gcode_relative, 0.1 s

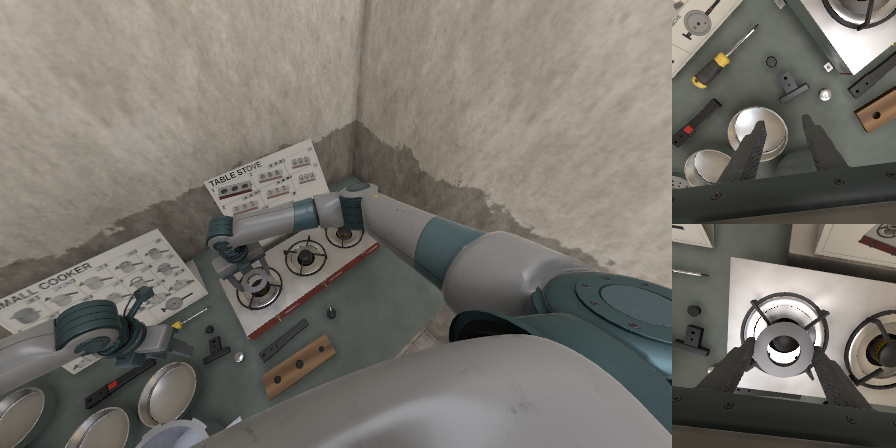R 518 115 154, 0 0 -100, 30 -95 0, 83. L 365 330 187, 0 0 -100, -26 -97 0, 53. Base. Camera 127 -24 852, 58 -22 -78, -35 -94 0

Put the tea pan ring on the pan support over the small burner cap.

T1 G91 G1 X0.8 Y0.0 Z-8.4 A0.0 B0.0 C0.0 S73.2
